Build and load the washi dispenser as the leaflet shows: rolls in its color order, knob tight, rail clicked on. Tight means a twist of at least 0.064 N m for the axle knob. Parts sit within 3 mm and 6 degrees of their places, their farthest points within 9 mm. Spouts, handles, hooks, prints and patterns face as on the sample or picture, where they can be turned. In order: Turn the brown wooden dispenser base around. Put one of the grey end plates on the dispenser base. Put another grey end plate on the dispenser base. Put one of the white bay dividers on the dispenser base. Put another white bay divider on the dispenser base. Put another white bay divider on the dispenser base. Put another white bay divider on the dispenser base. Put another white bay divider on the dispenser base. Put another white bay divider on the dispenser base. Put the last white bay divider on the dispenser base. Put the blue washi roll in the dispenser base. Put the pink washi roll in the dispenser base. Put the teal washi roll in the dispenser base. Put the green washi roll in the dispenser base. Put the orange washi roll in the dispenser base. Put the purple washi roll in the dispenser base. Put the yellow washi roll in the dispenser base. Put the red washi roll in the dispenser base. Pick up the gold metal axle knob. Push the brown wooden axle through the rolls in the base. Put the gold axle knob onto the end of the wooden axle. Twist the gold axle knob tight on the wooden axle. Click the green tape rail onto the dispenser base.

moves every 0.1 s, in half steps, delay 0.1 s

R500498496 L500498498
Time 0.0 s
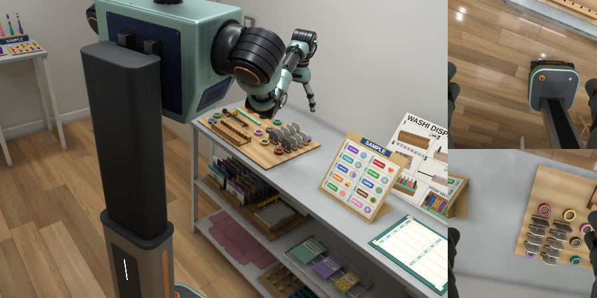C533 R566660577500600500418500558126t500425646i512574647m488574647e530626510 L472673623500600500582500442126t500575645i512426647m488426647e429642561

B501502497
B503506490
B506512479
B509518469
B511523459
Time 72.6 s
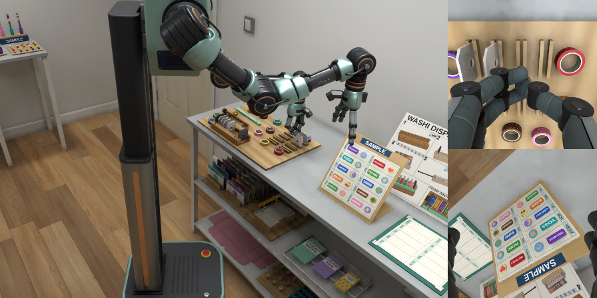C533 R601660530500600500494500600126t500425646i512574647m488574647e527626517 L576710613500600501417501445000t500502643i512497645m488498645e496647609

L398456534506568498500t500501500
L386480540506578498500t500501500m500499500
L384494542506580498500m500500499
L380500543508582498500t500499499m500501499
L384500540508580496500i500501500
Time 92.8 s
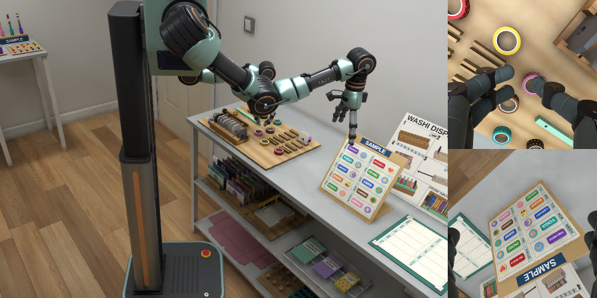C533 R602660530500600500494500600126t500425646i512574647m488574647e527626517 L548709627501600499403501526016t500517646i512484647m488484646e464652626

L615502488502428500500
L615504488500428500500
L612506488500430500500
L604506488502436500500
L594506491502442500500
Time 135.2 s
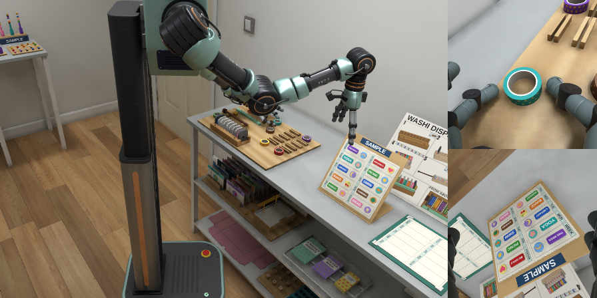C533 R601660530500600500494500600126t500425646i512574647m488574647e527626517 L566728667585547476463521409068t500534646i512429647m488468647e471644648

hold
hold
hold
Lm500507500
Lt500497500m500504501
Lt500495502m500504502
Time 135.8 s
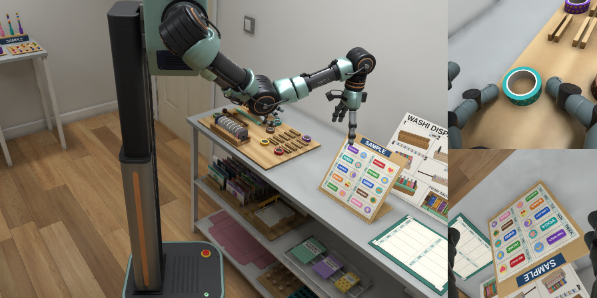C533 R601660530500600500494500600126t500425646i512574647m488574647e527626517 L566728667585547477464520409068t500534645i512429647m488468647e472644648

Lm500504502
Lm500504501
Lm500506500
Lm500507500
L500500500502500500500m500507500
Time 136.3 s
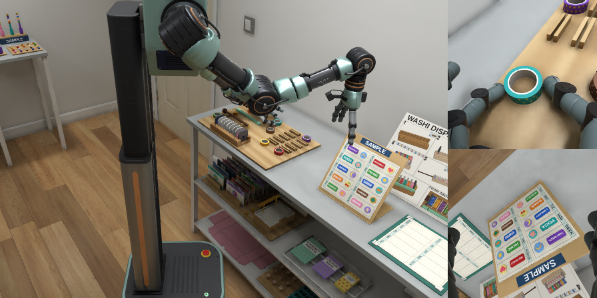C533 R601660530500600500494500600126t500425646i512574647m488574647e527626517 L566728667585547476464520409061t500531648i512429647m488475649e472644648

Lm500507499
Lm500508499
Lm500507499
Lm500506499
L498498500
L494486496504502504500
L487470491506504508500
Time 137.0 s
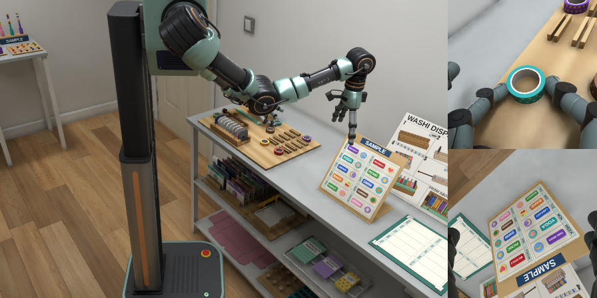C533 R601660530500600500494500600126t500425646i512574647m488574647e527626517 L566728667585547476463520409060t500531648i512429647m488479650e471644648

L477466481511506515500t500496500
L464472470515510521500
L462476466517512523500t500495500
L464478468517510523500m501505498
L464478468517510523500t500495500m501505498
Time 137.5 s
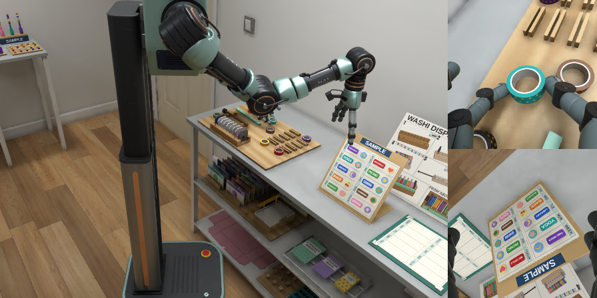C533 R601660530500600500494500600126t500425646i512574647m488574647e527626517 L558722661573564477452524415060t500531648i512429647m488479650e454640653

L464480468517512525500
L462480466518512527500
L460480470517512525500
L454476462520514531500
L441470447528518541500
